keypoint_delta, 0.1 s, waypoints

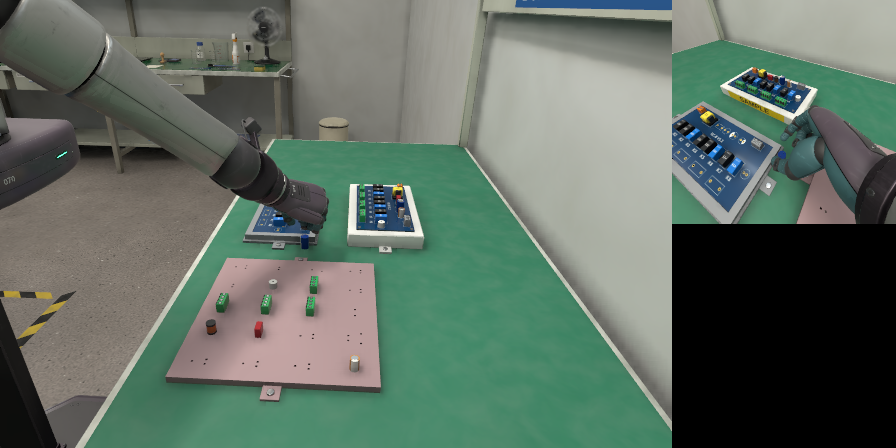R -56 369 756, -10 83 55, 98 0 18, 16, tips 15 25 125, 15 69 125, 6 43 75, -10 40 66, -22 39 59. Base. Camera 422, 1 45 89, 100 -2 0

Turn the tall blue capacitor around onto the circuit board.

R490513489522490522523490510t500500500i500500501m500500500r500500499l500500500 B500500500
